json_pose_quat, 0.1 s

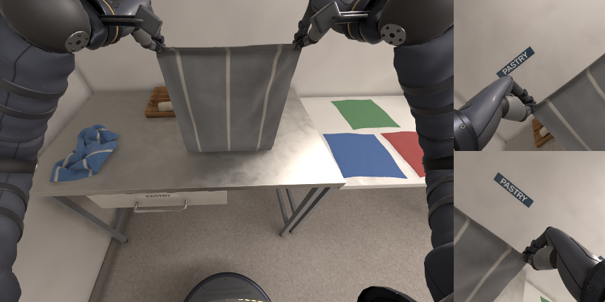R 572 -195 1300, 60 10 -79, 78 13 61, 0, tips 14 42 124, 21 50 126, 6 49 127, -12 47 122, -27 49 109. L 576 126 1298, 60 -13 -79, -78 16 -61, 0, tips 13 -39 124, 21 -49 125, 5 -50 126, -12 -47 122, -28 -49 109. Base. Head -3 49. Camera 128 -4 1437, 66 -3 -75, -5 -100 0
{"right": {"position": [0.572, -0.195, 1.300], "rotation": [0.208, 0.610, 0.724, 0.246], "gripper": 0.000, "thumb": [0.014, 0.042, 0.124], "index": [0.021, 0.050, 0.126], "middle": [0.006, 0.049, 0.127], "ring": [-0.012, 0.047, 0.122], "little": [-0.027, 0.049, 0.109]}, "left": {"position": [0.576, 0.126, 1.298], "rotation": [0.203, -0.599, 0.733, -0.251], "gripper": 0.000, "thumb": [0.013, -0.039, 0.124], "index": [0.021, -0.049, 0.125], "middle": [0.005, -0.050, 0.126], "ring": [-0.012, -0.047, 0.122], "little": [-0.028, -0.049, 0.109]}, "base": [0.000, 0.000, 0.000], "head": [-0.052, 0.851]}

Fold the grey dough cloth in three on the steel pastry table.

{"right": {"position": [0.557, -0.195, 1.287], "rotation": [0.195, 0.607, 0.732, 0.240], "thumb": [0.019, 0.072, 0.110], "index": [0.019, 0.031, 0.117], "middle": [0.005, 0.038, 0.121]}, "left": {"position": [0.559, 0.127, 1.285], "rotation": [0.194, -0.595, 0.742, -0.241], "thumb": [0.019, -0.069, 0.110], "index": [0.019, -0.031, 0.117], "middle": [0.005, -0.040, 0.121]}}
